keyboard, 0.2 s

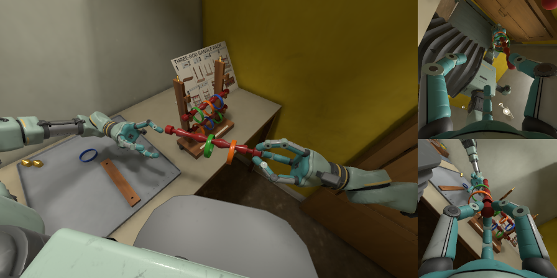R 127 304 222, -94 -6 33, 34 -25 91, 19, tips 0 -16 146, 14 9 146, -17 10 146. L -184 373 310, 92 -1 -40, 37 -39 85, 85, tips 0 51 146, 44 -25 147, -44 -25 146. Base. Head 12 48. Camera 554, 0 75 67, 100 0 0

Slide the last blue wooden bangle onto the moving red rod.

R> x15 middle 0 1 1 L> a52 f10 w11 i14 e7 j12
